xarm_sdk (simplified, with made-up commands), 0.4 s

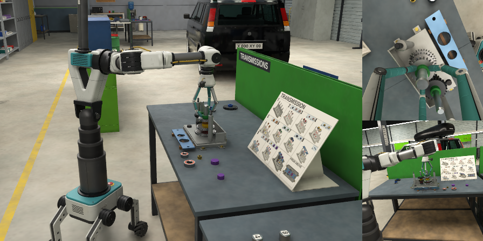R 68 -696 130, 0 0 -100, 35 94 0, 31, tips 0 -22 198, 18 11 198, -19 11 198. Base. Camera -1475 -1380 665, 84 45 -32, 47 -88 0
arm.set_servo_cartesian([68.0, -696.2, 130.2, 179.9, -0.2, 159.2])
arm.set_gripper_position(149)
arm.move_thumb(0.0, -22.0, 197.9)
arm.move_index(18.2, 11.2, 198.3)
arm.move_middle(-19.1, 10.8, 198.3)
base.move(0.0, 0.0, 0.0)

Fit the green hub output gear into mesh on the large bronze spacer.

arm.set_servo_cartesian([67.9, -695.8, 126.0, 179.9, -0.1, 159.2])
arm.set_gripper_position(180)
arm.move_thumb(0.0, -24.7, 198.0)
arm.move_index(22.2, 12.5, 198.6)
arm.move_middle(-20.9, 12.3, 198.4)
base.move(-0.1, 0.0, 0.0)
